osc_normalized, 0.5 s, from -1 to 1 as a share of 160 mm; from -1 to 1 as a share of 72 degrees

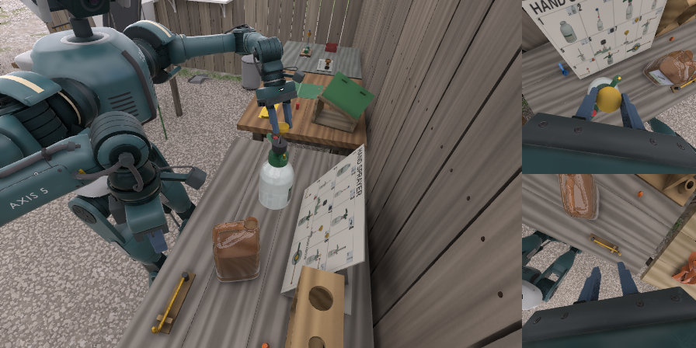R 360 -333 338, -1 0 -100, 64 -77 -1, 31. L 502 114 323, 31 -27 -91, -63 -78 1, 40. Base. Camera 594 -553 746, -16 72 -68, 97 25 3

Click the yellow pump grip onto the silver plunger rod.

[0.000, 0.000, 0.000, 0.000, 0.000, 0.000, 0.44, 0.015, -0.008, 0.000, 0.000, 0.000, 0.000, 0.98, 0.000, 0.000, 0.000]
